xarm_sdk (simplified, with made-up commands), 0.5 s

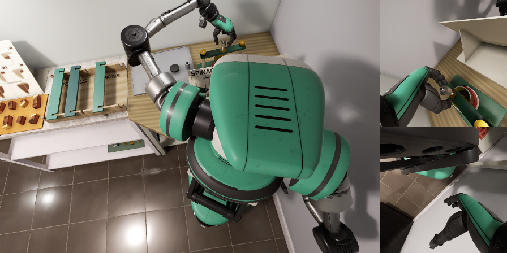R 36 -255 785, -67 -58 -46, 40 23 -89, 96, tips 15 -12 123, 21 106 124, 4 106 125, -13 107 122, -28 104 102. L 509 246 1059, -1 0 -100, -30 95 0, 39, tips 15 -20 124, 23 -73 125, 7 -74 126, -10 -40 62, -21 -39 57. Base. Camera -212 14 1778, 33 24 -91, 43 -90 -8
right.set_servo_cartesian([36.0, -254.6, 784.6, -117.2, 4.6, 128.7])
right.set_gripper_position(850)
right.move_thumb(15.0, -12.0, 123.1)
right.move_index(21.1, 105.7, 124.2)
right.move_middle(4.0, 106.3, 125.3)
right.move_ring(-12.5, 106.7, 121.6)
right.move_little(-28.1, 104.4, 102.2)
left.set_servo_cartesian([509.0, 245.9, 1058.8, 179.8, -0.3, -162.7])
left.set_gripper_position(347)
left.move_thumb(15.2, -19.5, 124.4)
left.move_index(23.3, -73.2, 125.1)
left.move_middle(6.7, -74.2, 125.7)
left.move_ring(-9.8, -39.6, 62.0)
left.move_little(-21.2, -38.7, 57.1)
base.move(0.0, 0.0, 0.0)

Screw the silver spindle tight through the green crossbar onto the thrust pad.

right.set_servo_cartesian([36.2, -254.8, 784.8, -117.2, 4.6, 128.7])
left.set_servo_cartesian([509.0, 244.7, 1059.2, 180.0, 0.1, -113.8])
left.set_gripper_position(350)
left.move_thumb(15.3, -19.9, 124.4)
left.move_index(23.3, -72.8, 125.0)
left.move_middle(6.7, -73.8, 125.6)
left.move_ring(-9.8, -40.1, 64.9)
left.move_little(-20.9, -38.9, 59.2)
